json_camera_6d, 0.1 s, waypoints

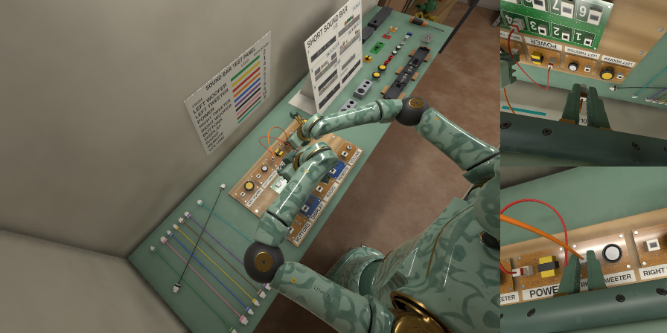R 165 -110 989, -34 15 93, 63 -69 34, 11. L 112 13 786, -34 16 93, -63 69 -35, 11. Base. Camera 869, -6 -49 -87
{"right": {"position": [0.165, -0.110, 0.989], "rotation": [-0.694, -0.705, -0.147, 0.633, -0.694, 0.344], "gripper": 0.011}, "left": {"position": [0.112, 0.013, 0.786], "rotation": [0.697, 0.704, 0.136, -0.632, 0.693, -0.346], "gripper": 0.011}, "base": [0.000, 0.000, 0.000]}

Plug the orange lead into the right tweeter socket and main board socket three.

{"right": {"position": [0.165, -0.109, 0.991], "rotation": [-0.694, -0.705, -0.146, 0.633, -0.694, 0.344], "gripper": 0.026}, "left": {"position": [0.111, 0.012, 0.786], "rotation": [0.695, 0.706, 0.135, -0.635, 0.691, -0.345], "gripper": 0.000}, "base": [0.000, 0.000, 0.000]}
